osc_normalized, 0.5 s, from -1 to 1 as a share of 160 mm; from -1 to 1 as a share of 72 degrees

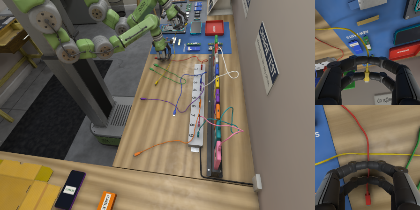R 501 95 6, 24 -5 -97, -21 -98 0, 0, tips 19 -5 131, 18 5 132, -18 7 131, -18 -6 131. L 600 250 137, 56 -5 -82, 28 95 13, 0, tips 18 6 130, 18 -5 131, -18 -13 129, -18 11 130. Base. Camera 708 -840 756, -21 59 -78, 98 17 -14

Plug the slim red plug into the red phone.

[-0.002, 0.006, -0.010, -0.001, 0.004, -0.013, 1.00, 0.000, 0.000, 0.000, 0.000, 0.000, 0.000, 0.000, 0.000, 0.000, 0.000, 0.000, 0.000, 0.000, 0.000, 0.000, 0.000, 0.000, 0.000, 1.00, 0.000, 0.000, 0.000, 0.000, 0.000, 0.000, 0.000, 0.000, 0.000, 0.000, 0.000, 0.000, 0.000, 0.000, 0.000]
